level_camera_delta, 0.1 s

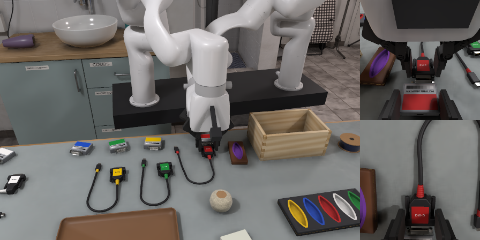R 70 480 659, 0 100 -3, -100 0 -9, 38. L 70 488 729, 7 44 -90, -100 0 -8, 49. Camera 515, -1 53 85, 100 1 0

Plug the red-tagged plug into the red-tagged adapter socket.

R500501504500500500462 L500500500500500500491
